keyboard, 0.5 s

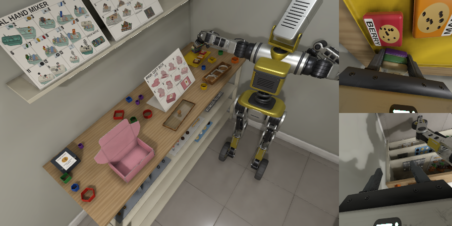R 824 990 1261, -34 91 23, -58 -1 -82, 72. L 155 1109 1780, -24 91 33, -81 1 -59, 56. Base. Camera 1133, -7 74 67, 100 10 0

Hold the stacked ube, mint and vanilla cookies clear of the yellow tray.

L> d16 r74 s15 e4 x6
